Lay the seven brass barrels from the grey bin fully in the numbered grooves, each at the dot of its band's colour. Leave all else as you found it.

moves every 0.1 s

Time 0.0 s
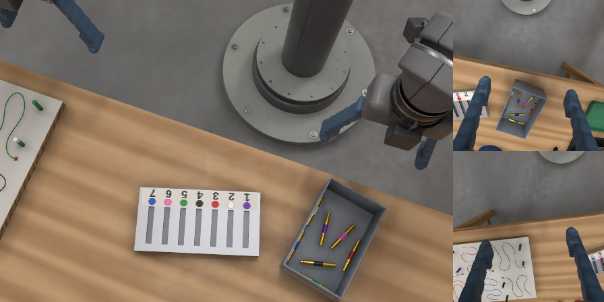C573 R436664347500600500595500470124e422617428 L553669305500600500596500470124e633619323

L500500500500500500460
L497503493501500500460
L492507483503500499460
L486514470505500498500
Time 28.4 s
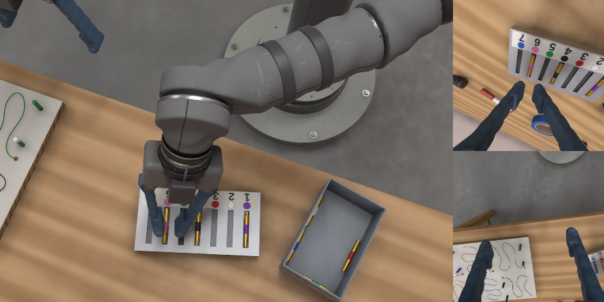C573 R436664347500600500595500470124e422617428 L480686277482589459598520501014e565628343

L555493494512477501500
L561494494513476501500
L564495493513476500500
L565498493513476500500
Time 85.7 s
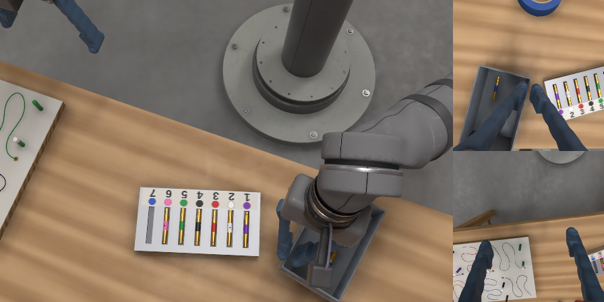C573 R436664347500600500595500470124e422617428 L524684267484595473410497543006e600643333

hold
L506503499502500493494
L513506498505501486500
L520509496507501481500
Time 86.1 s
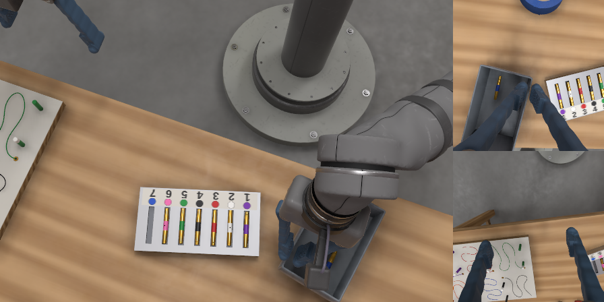C573 R436664347500600500595500470124e422617428 L525685267488596475410500543001e598641333

L526511495508502478500
L530513495507502478500
L532515495507502478500
L530521496506501481500
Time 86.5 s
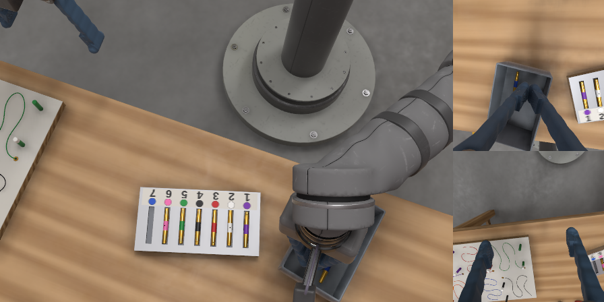C573 R436664347500600500595500470124e422617428 L534689266510598483413517546000e589634332

L525527496505501485500
L517530497
L509529498501500495500
L504524499
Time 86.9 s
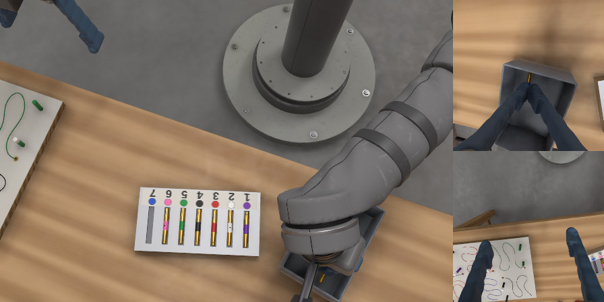C573 R436664347500600500595500470124e422617428 L540698264523596487416526547000e582630334

L501518500
L500511500
L498506501500500501500
L488503506503500507500
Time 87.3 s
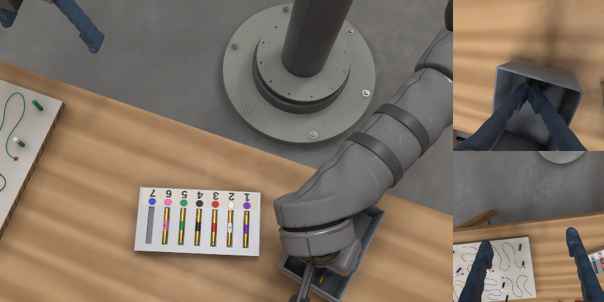C573 R436664347500600500595500470124e422617428 L540702264524596487416527547000e581631335

L480499511507500514500
L486483511511500519500
L498466507512500520500
L506464502509500516500
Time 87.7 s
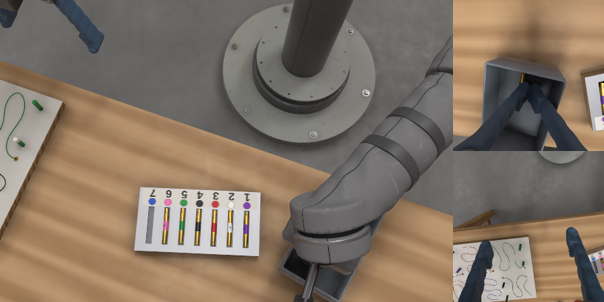C573 R436664347500600500595500470124e422617428 L536700267511599494414513549000e586633333

L507475500
hold
hold
hold
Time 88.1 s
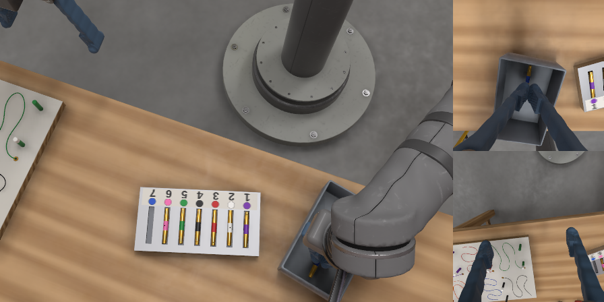C573 R436664347500600500595500470124e422617428 L538692268500600500413500549000e592633331

hold
L499500497494500503514
L497500494488501507500
L497501492483501510500
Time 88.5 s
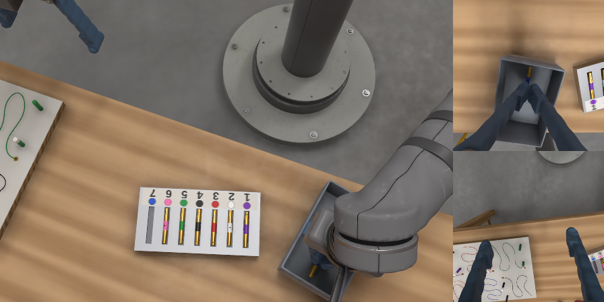C573 R436664347500600500595500470124e422617428 L538692267499600498413500549000e595636331

L496502491482501511500
L496511492486501508500
L496521493491500505500
L498526495
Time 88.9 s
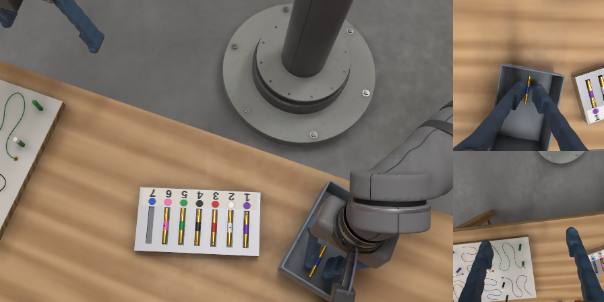C573 R436664347500600500595500470124e422617428 L536695264488597479413500550014e605645334

L499525497498500501500
L500520499
L500515500
L500509500
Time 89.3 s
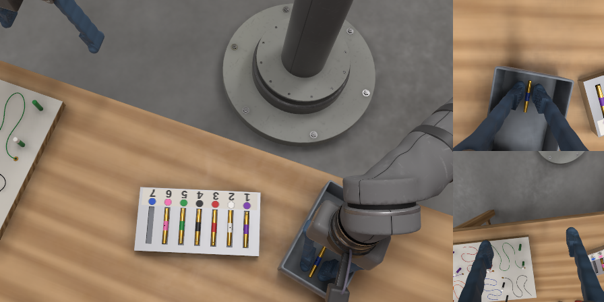C573 R436664347500600500595500470124e422617428 L536702263487597478413500550014e605647335

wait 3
L500503500500500500494
hold
L500503500500500500494
hold
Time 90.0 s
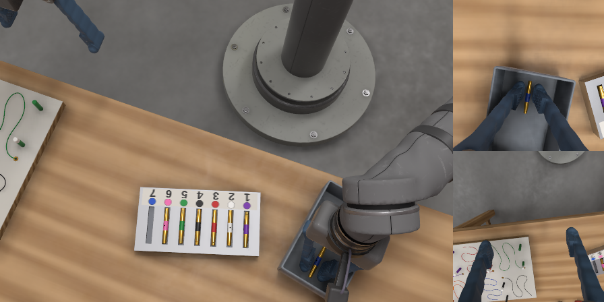C573 R436664347500600500595500470124e422617428 L536702263487597478413500550014e605648335

hold
L500502500500500500497
hold
hold
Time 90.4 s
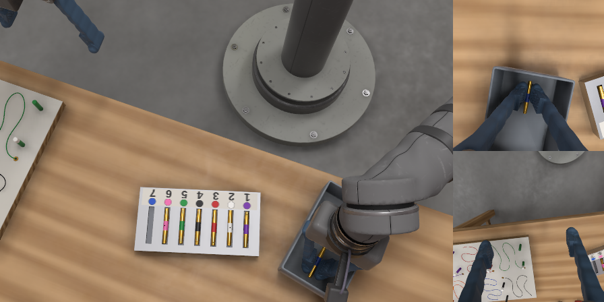C573 R436664347500600500595500470124e422617428 L536702263487597478413500550005e605648335

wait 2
L501489502
L501475503
L495455505499499501500
L485445507499497503500
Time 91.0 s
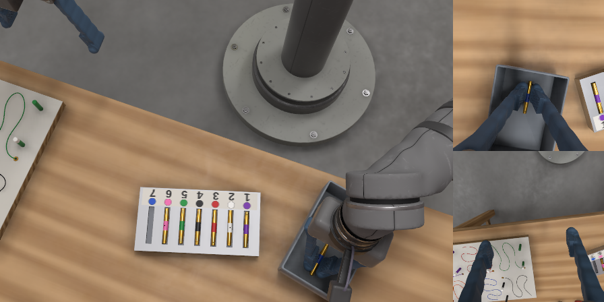C573 R436664347500600500595500470124e422617428 L536697264487597477413500550005e606647334

L465453510498493505500
L446468513497490507500
L432484514496488508500
L425493514495488509500
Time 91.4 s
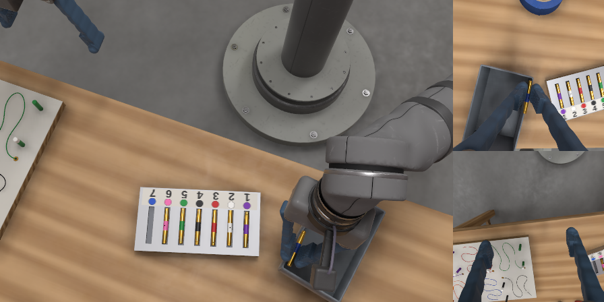C573 R436664347500600500595500470124e422617428 L523684268483595473409496542005e598643334

L424498514495488509500
L423499514495488510500
L423499514495487510500
L423501514494487510500
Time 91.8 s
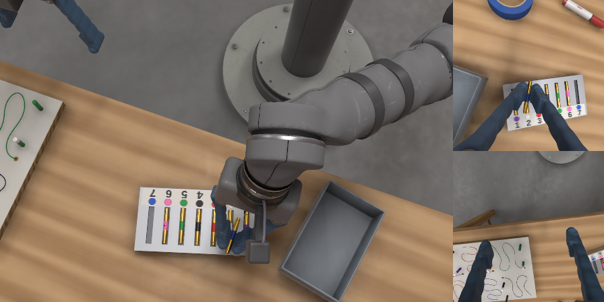C573 R436664347500600500595500470124e422617428 L502684272479592467406489532005e583640338

L425508514494487510500
L429518513494487510500
L440528511494487510500
L454534508494488510500
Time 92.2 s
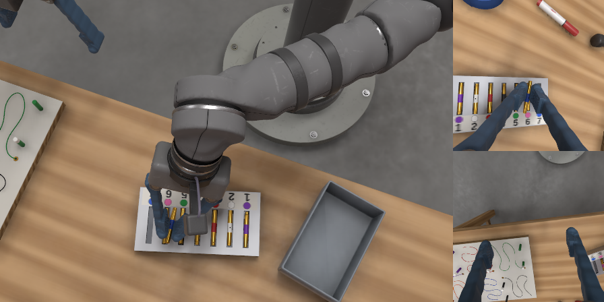C573 R436664347500600500595500470124e422617428 L477688276475587459403480517005e565634346

L471528505
L486518502497495505500
L494508501498498502507
L499503500499499501500
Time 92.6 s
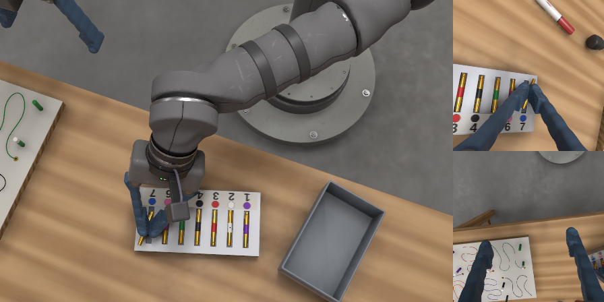C573 R436664347500600500595500470124e422617428 L469695278473584453404475510000e559632351

hold
hold
hold
R504501491498500501460 L507485504502500499500
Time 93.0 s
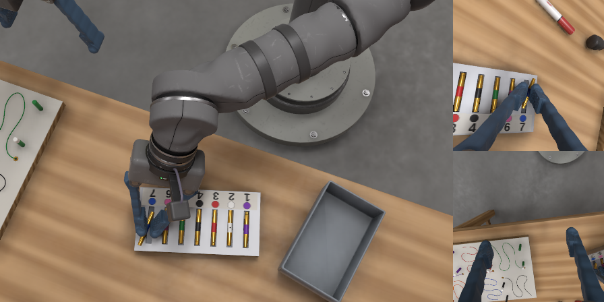C573 R436664347500600500595500470124e422617428 L469695278472584453404474510004e559633351

R508503481497500501460 L516470508504499498500
R516506465495501502460 L530456511507499496500
R522508452494501502500 L542454512510499495500
R527511441494501502460 L554460511512498494500
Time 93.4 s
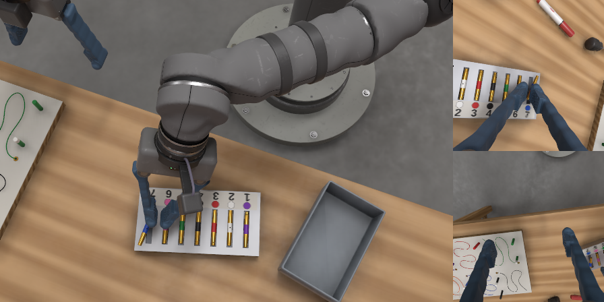C573 R439665339499600496595500469100e425619421 L476685281475587457403476508004e566637347

R529513435494501502460 L563468509513498493500
R530515433494501502460 L569478508513498492500
R531517432493501502460 L572483507513498492500
R530519433493501503460e544516451 L573487507513498492500
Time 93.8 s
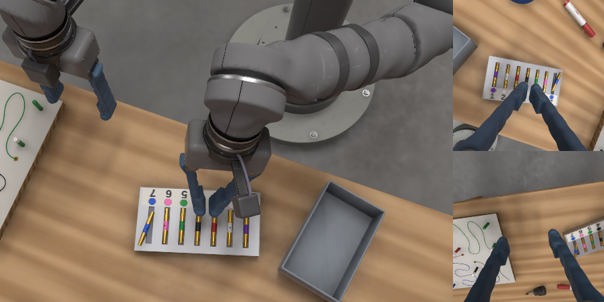C573 R447669321497600492595500469068e436623405 L493677283481592467402481504004e577643343

R530522433493501503460 L574488506514498492500
R530526434493501503475 L574489506514498492500e530509491
R530528435493500502500 L573488505514498492500e541498481
R529531436493500503500 L573488505513499492500e558483469
